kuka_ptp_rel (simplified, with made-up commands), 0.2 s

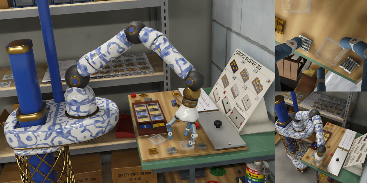R joints 9 50 -37 84 24 65 -44, 467 -280 58, -20 2 -98, 97 -9 -20, 78, tips 0 -46 147, 40 24 146, -41 24 147. Torso joints 543. Base. Camera 195 -1430 766, 8 92 -39, 99 -12 -6

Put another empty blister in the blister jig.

PTP_REL {A1 0.10, A2 0.21, A3 0.14, A4 0.04, A5 0.07, A6 -0.27, A7 -0.03}
GRIP(78.1)
